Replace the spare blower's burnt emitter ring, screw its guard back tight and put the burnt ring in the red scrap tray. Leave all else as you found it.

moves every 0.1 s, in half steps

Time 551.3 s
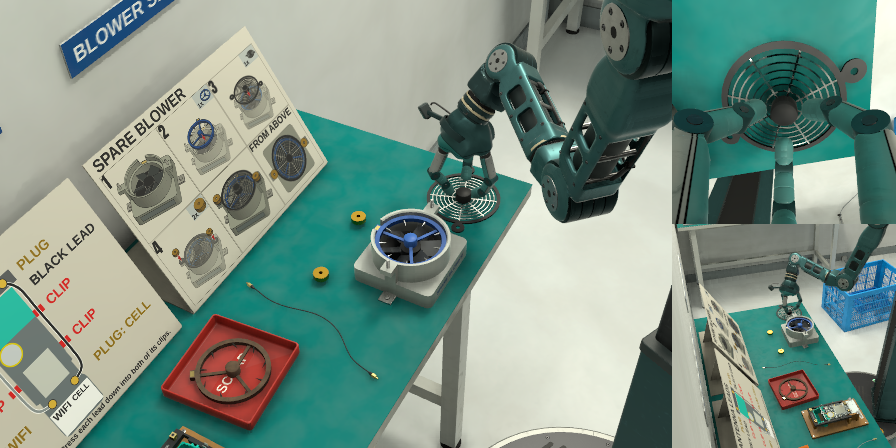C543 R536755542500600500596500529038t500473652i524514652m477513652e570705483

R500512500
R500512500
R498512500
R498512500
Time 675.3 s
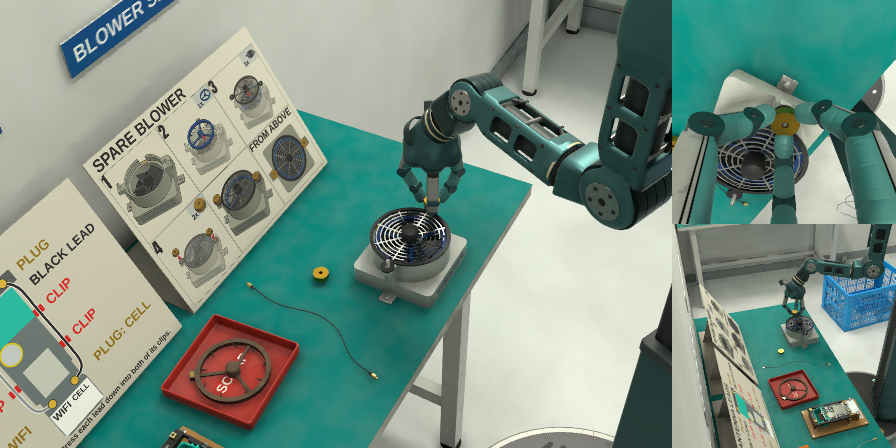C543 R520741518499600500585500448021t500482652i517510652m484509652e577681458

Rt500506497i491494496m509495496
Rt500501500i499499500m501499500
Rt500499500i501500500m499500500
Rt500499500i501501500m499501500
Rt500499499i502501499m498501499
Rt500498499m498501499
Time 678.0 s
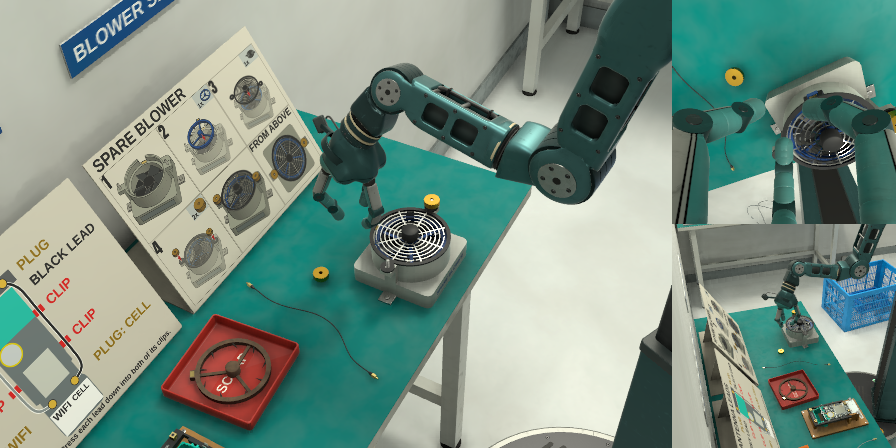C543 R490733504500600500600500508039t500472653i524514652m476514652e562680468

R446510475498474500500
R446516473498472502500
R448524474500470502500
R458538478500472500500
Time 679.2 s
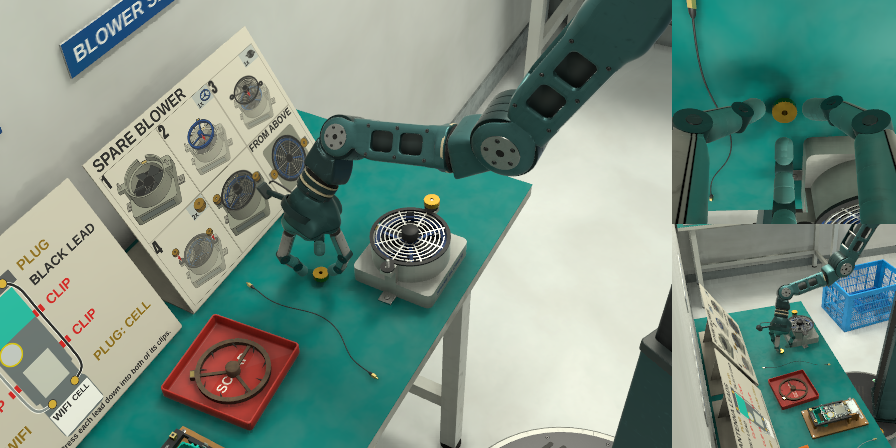C543 R473753496500600500588500547039t500472653i524514652m476514652e543673476

hold
hold
R500504500
R500508500
R500510500
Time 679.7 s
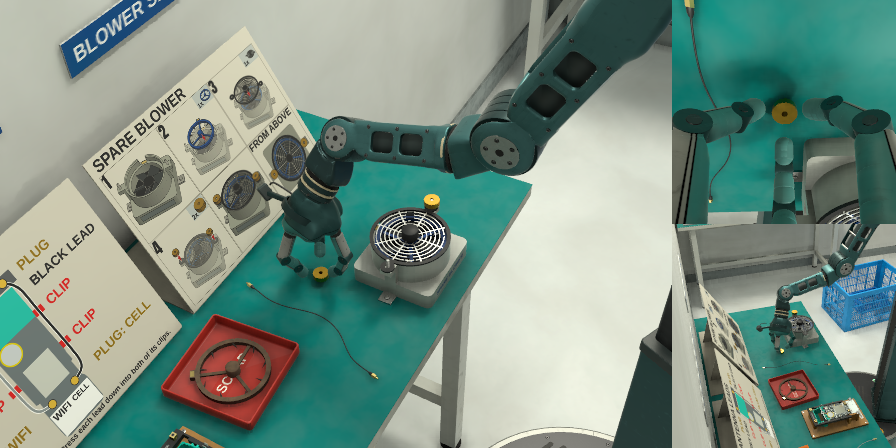C543 R473754496500600500588500547039t500472653i524514652m476514652e543673476

R500510502
R500510502
R502512502
R502512500
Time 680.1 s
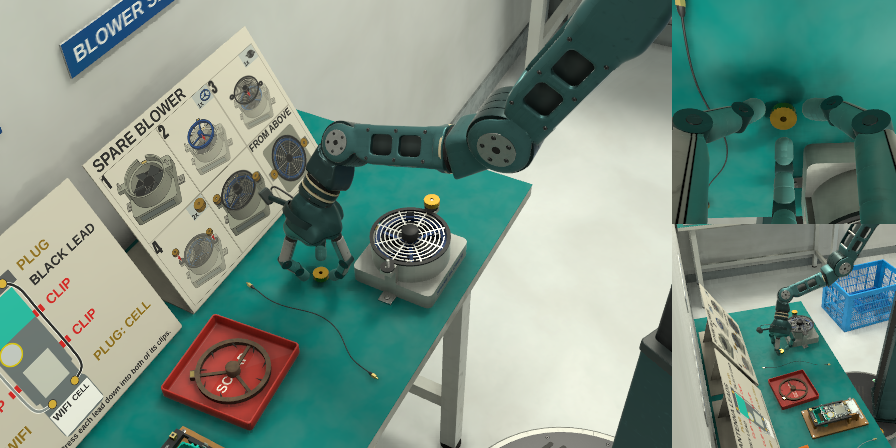C543 R473757496500600500588500547039t500472653i524514652m476514652e542672476

R502510500
R500510500
R500510500
R500508500500500502500
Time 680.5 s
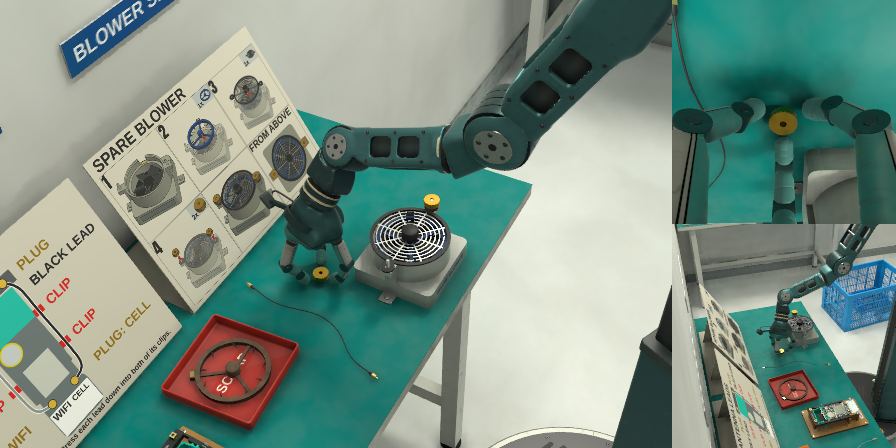C543 R473759496500600500588500547039t500472653i524514652m476514652e541672477

hold
R500502500
hold
R500500500
hold
Rt500505500i496498500m504498500
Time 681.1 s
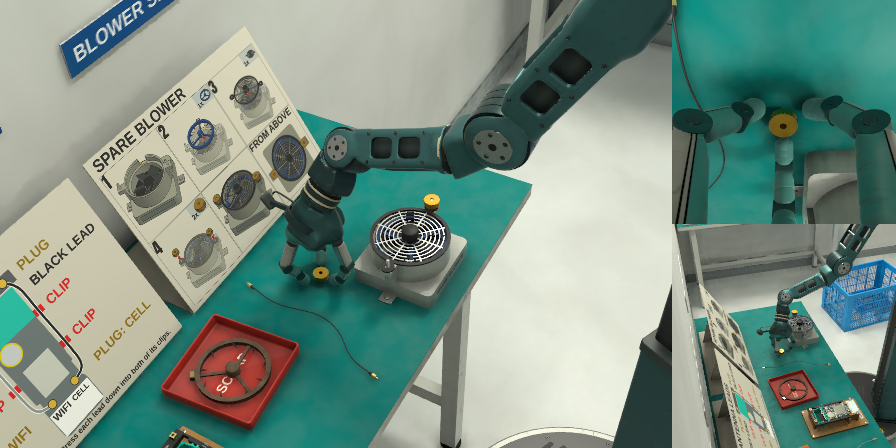C543 R473759496499600500588501547039t500472653i524514652m476514652e541672477

hold
Rt500505500i496498500m504498500
Rt500505500i496498500m504498500
Rt500505500i496498500m504498500
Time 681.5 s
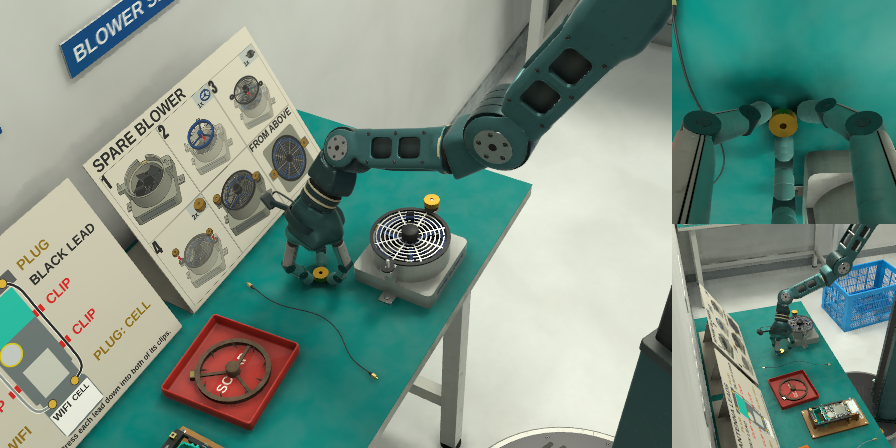C543 R473759496499600500588501547027t500479653i519511652m481511652e541672477

Rt500505500i496498500m504498500
Rt500501500i496497500m501500500
Ri496497500
Rt500504499i497499499m504498499
Rt500509497i492496496m510494496
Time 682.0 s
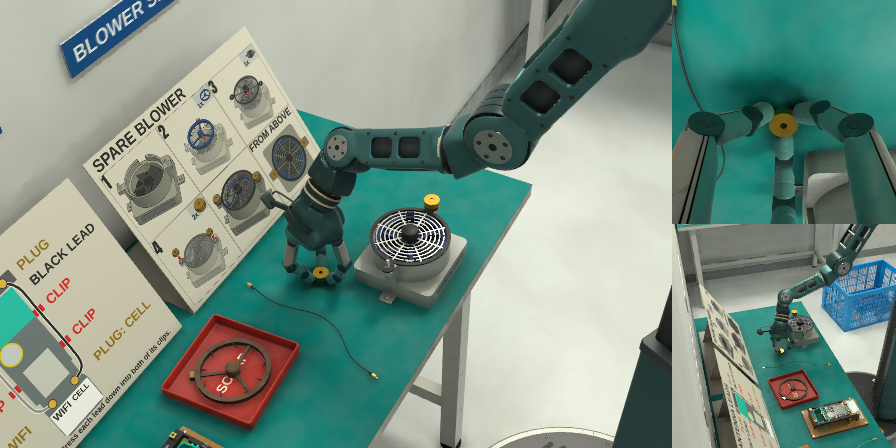C543 R473759496499600500588501547023t500480653i516509653m482511653e541672477

Rt500512495i489494493m514492493
hold
Rt500510495
Rm512493494
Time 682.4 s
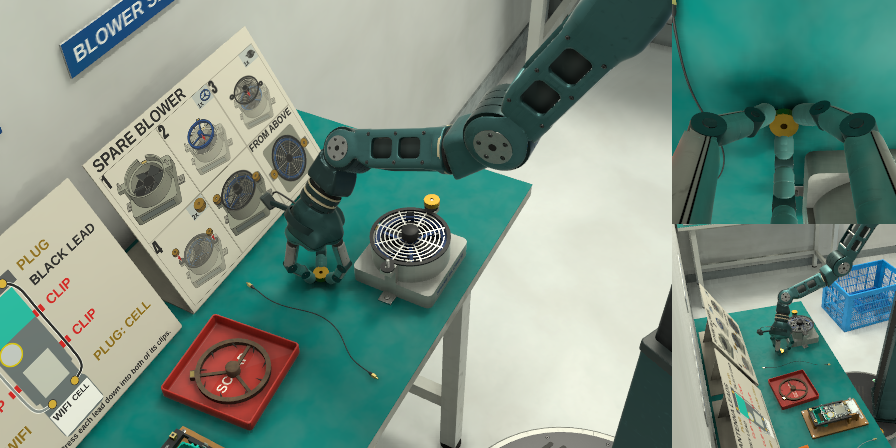C543 R473759496499600500588500547020t500482653i515509652m483510652e541672477

hold
hold
R500488500
R500476500500498500500
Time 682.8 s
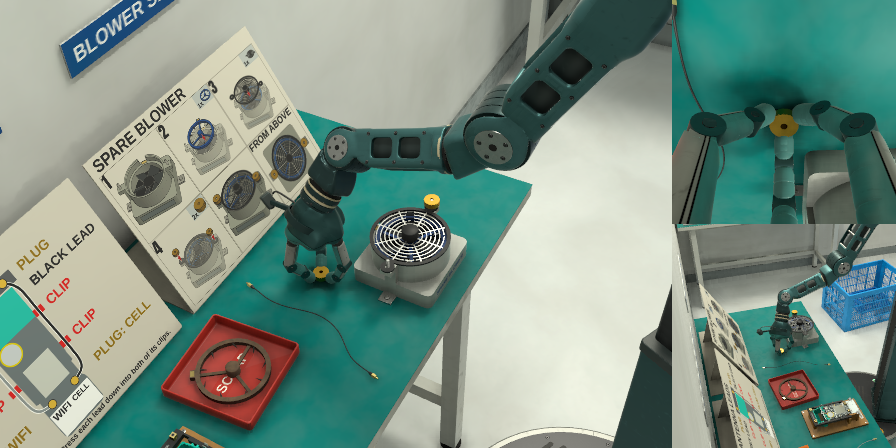C543 R473758496499600500588501547020t500482652i515509652m483510653e542672477

R502462500
R502452498500496500500
R504446498498492500500
R506448498500486498500t500511495i488493494m514491493
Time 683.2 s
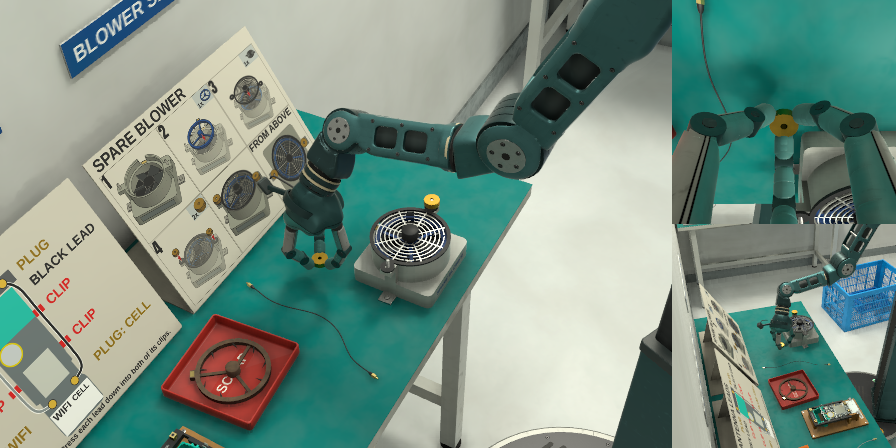C543 R474749496499600500586501550020t500482652i515509652m483510653e546674475

R510448498500480498500t500512494i487492493m515491491
R514450496500476500500t500513494i485492492m517490491
R518456494500472500500
R522464492500470498500
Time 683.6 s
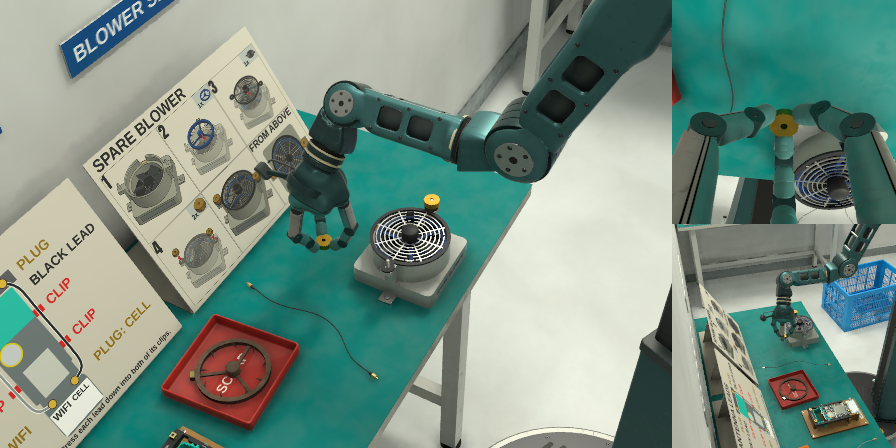C543 R477738495499600500576501565020t500483652i515509652m483510652e548675474

R528476490498468498500
R534486488498468500500t500511495i487493494m514491493
R540490486500468500500t500510496i489494495m513492494
R544492482500468498500t500509496i490494495m512492494
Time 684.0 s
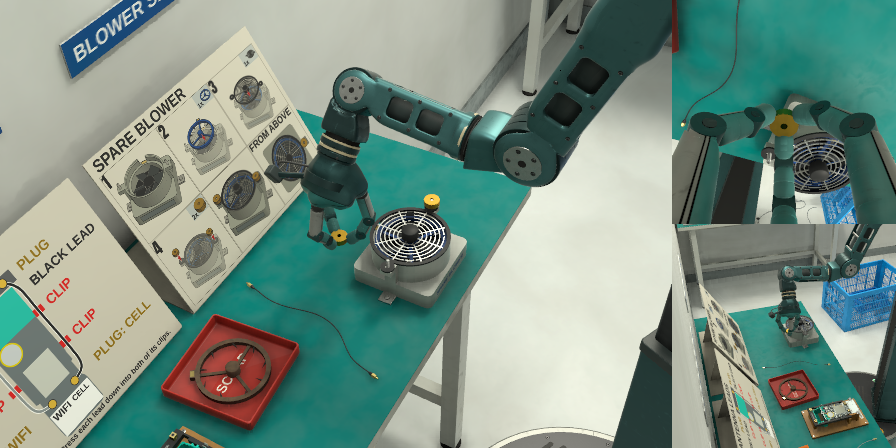C543 R484734492499600500559501581020t500482652i515509652m483510652e552676473

R546494480500468498500t500511495i488493494m514491493
R546496480500468500500t500510496i490494495m512492494
R546498480500468498500
R542500482500468498500
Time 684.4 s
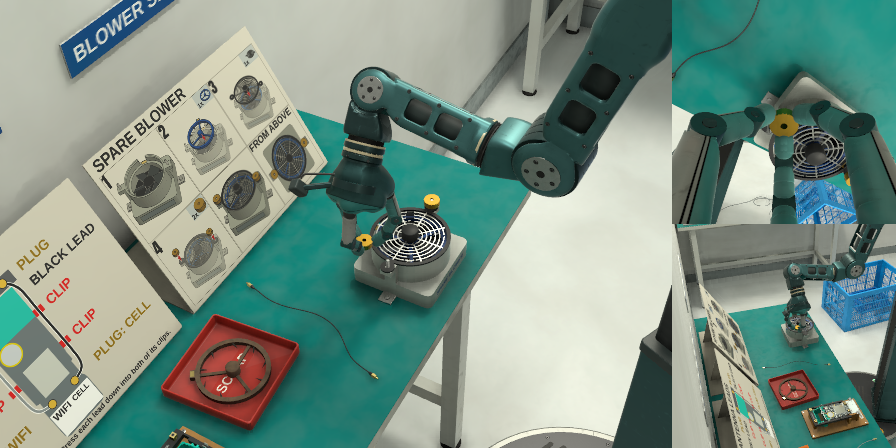C543 R494733488499600500538500592020t500482653i515509652m483510653e557678470

R538504486498468498500
R532510488498470498500
R522514492500474500500
R516514494500482500500m512492494
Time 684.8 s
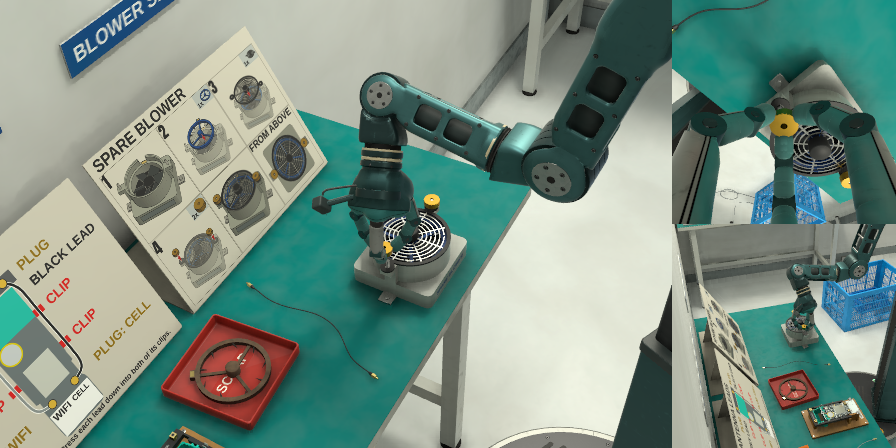C543 R500735486499600500517500599020t500482653i515509652m483510653e560679469

R508508496500490498500m512492494
hold
hold
hold
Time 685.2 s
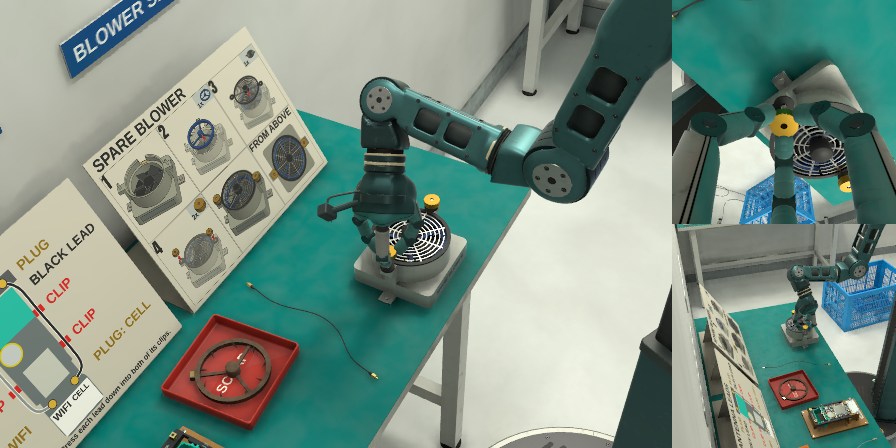C543 R501736485500600500512500599020t500482653i515509652m483510653e560679468

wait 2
R500502500
R500504500500498502500
hold
R500504500500498500500
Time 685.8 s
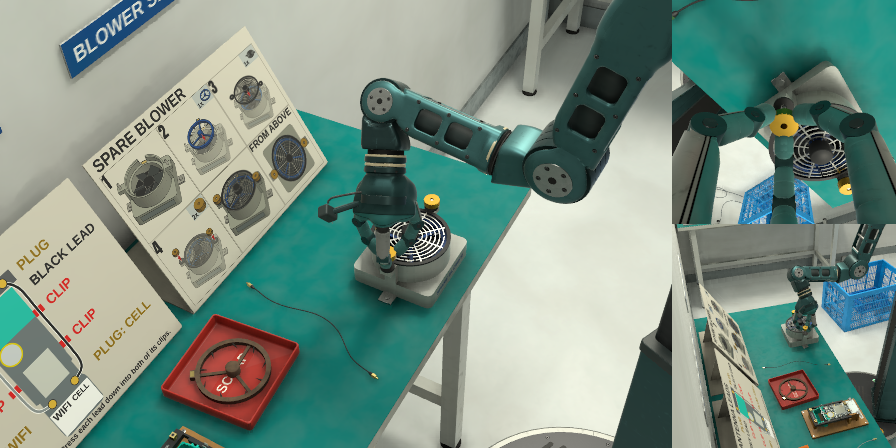C543 R501737485500600500511500599020t500482653i515509652m483510653e560679468

R500504500
R500504500500498500500
R500504500
R500504500500498500500
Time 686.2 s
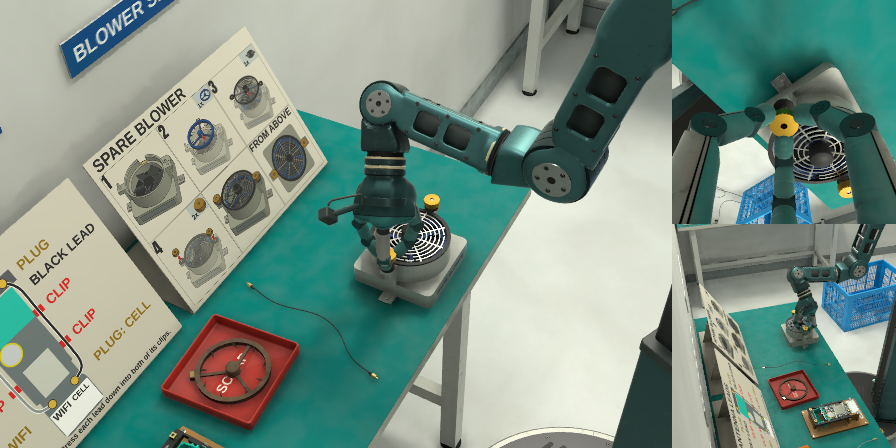C543 R501738485500600500510500599020t500482653i515509652m483510653e560679469

R500504500
R500504498
R500504500500498500500
R502504500
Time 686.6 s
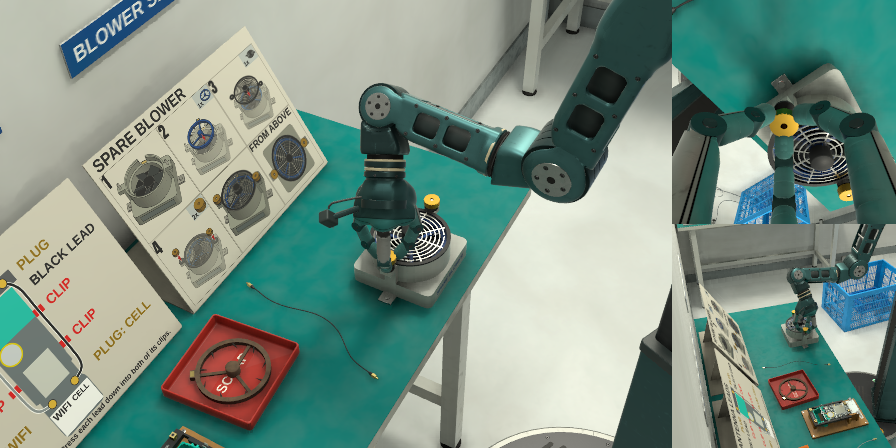C543 R501739485500600500509500600020t500482653i515509652m483510653e560679469

R500502500
R500504500
R500504500
R500504500500498500500
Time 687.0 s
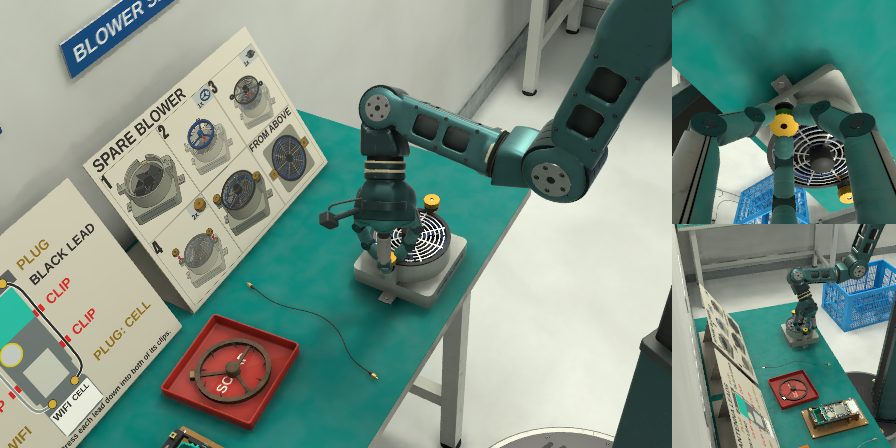C543 R501740485500600500509500600020t500482653i515509652m483510653e559679469

R500504500m512492493
hold
R500502502
R500504500m512492494
R500500500
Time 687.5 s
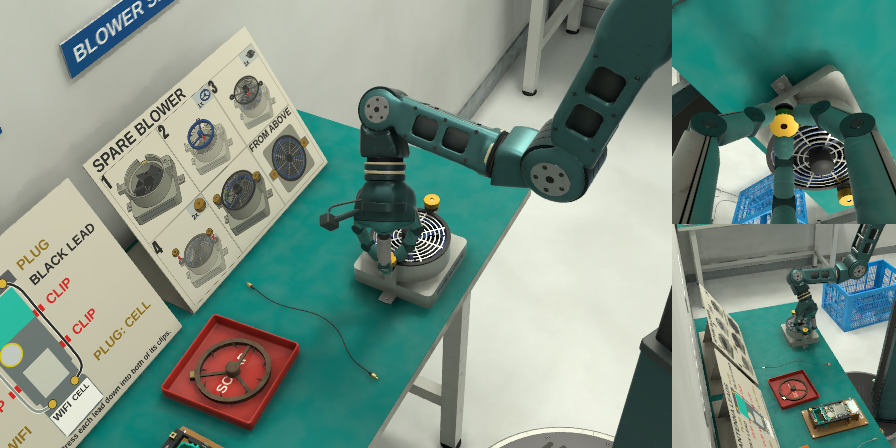C543 R501740485500600499508501600020t500482653i516509652m483510652e559679469

Rt500511495i488494494m513491493
Rm513491493
Rm513491493
Rm513491493
hold
Rt500510495i489494494m512491493
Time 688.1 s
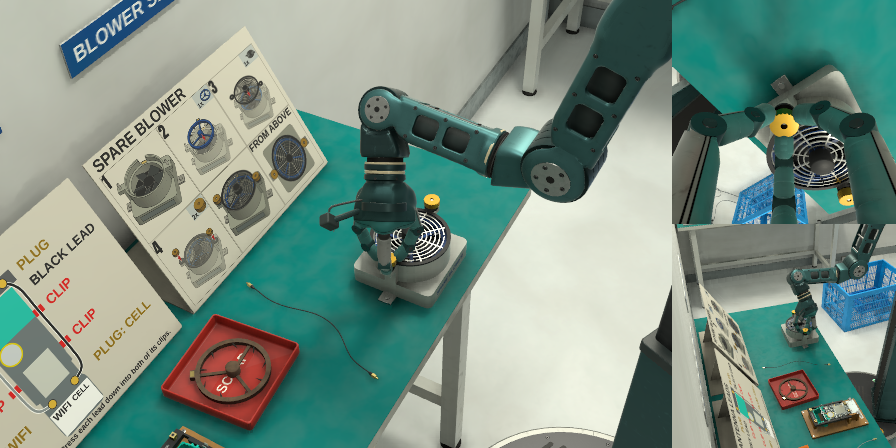C543 R501740485500600499508501600020t500482653i516509652m483510652e559679469

R500500500500506500500i490495495m511492494
R502500500500516500500i490495495m512492494
R502500500500530500500i490495495m512492494
R502500500500542500500t500510496i490495495m512492494
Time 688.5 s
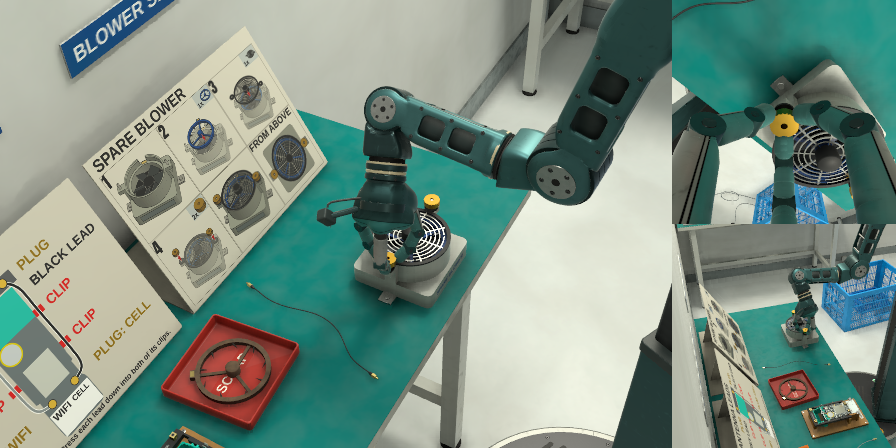C543 R501740485500600500524500597020t500482652i516509652m483510652e561680468

R502500500500548500500i489494495m512491494
R500502500500550500500t500512495i487493494m514490493
R502502500500552500500t500513494i485492492m515490491
R502502500502552500500i485492492m516489491
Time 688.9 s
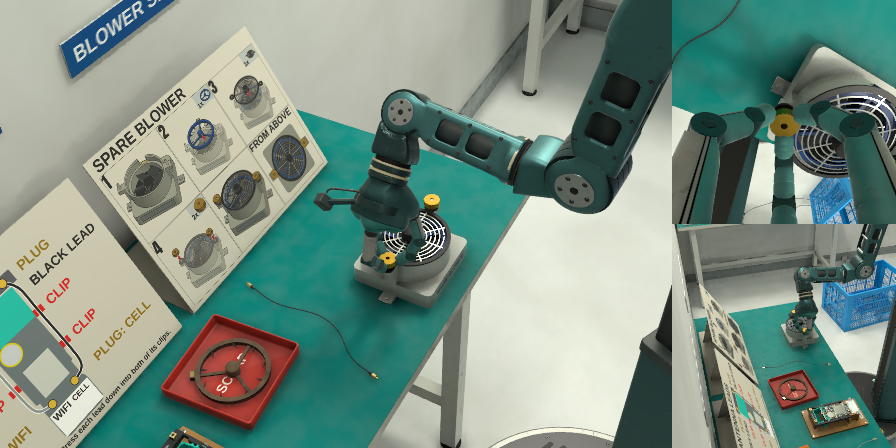C543 R501740485500600499558501582020t500482652i515509652m483510652e566681465

R502502500502550500500i485492492m516489491
R502502500500550500500i485492492m516489491
R502502500500550502500
R502502500500550500500i485492492m516489491
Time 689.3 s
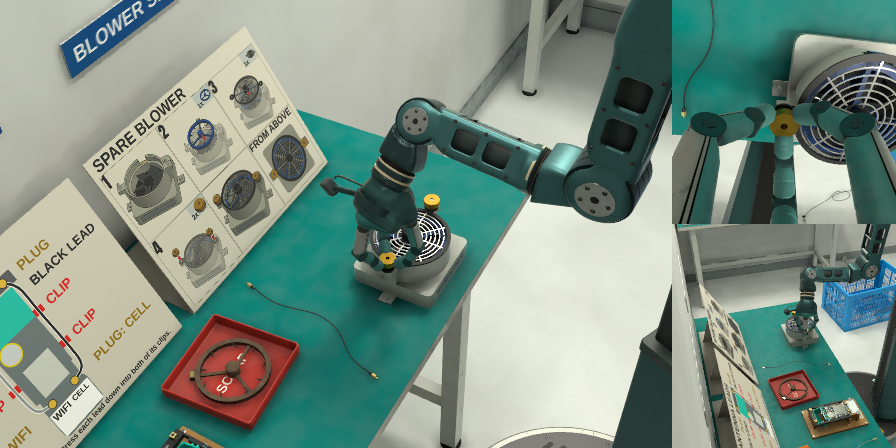C543 R501740485499600500583501555020t500482652i515509652m484510652e572681461

R502502500500550500500i485492492m516489491
R502502500502552500500i485492492m516489491
R502502500502552500500m516489491
R502502500500550500500m516489491
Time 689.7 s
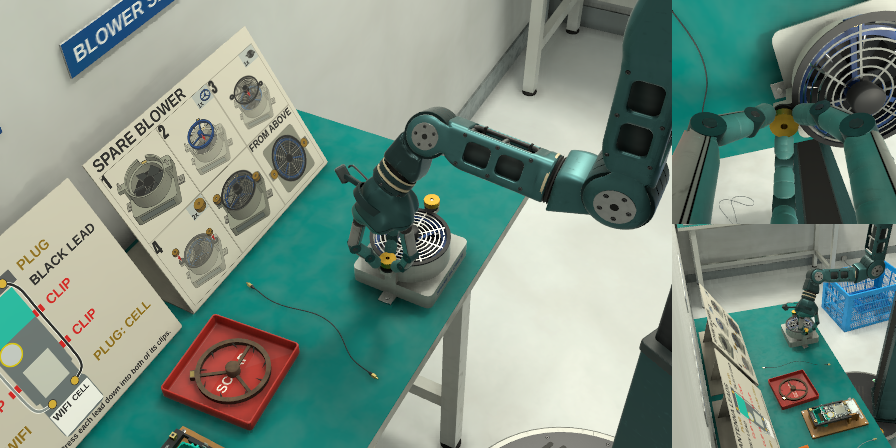C543 R501740485500600500598500520020t500482652i515509652m484510652e577681458

R502502500500550500500m516489491
R500502498500550500500m516489491
R500502500500544500500t500514493m516489491
R500502500500534500500m516489491
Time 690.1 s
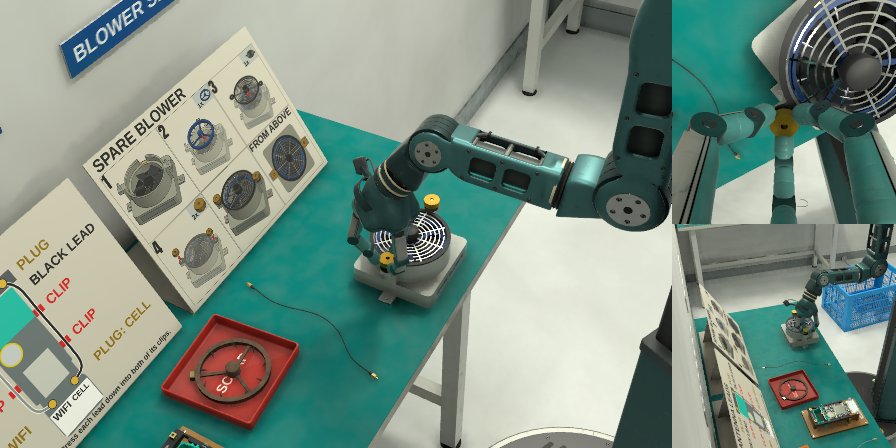C543 R501740485499600500599501486020t500483652i515509652m483510652e580681457

R500502500502520500500m516489491
Rt500513494m516489491
R500502500500502498500m516489491
Rm516489491
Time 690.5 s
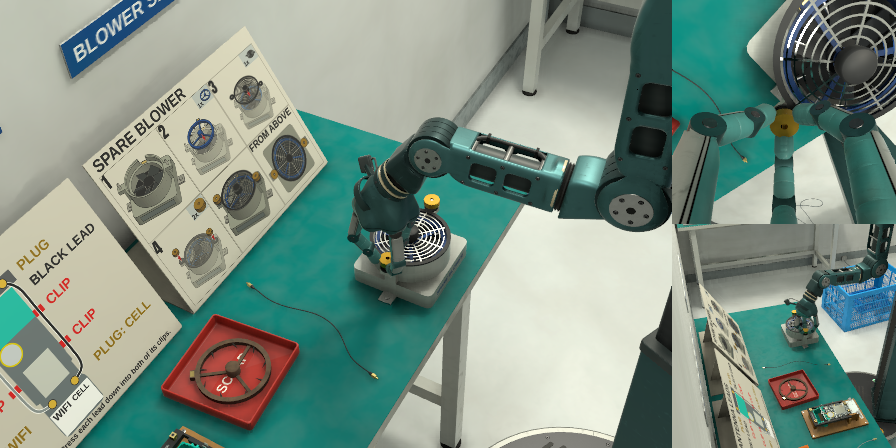C543 R501740485500600500598500480020t500483652i515509652m483510652e580681457

Rm516489491
Rm515490492
Rt500506498i493496497m507495497
Rt500499500i500500501m500500501
Ri501500500m499500500
Rt500499500i501501500m499501500
Rt500498499i502501499m499501499
Rt500497499i503502499m497501499
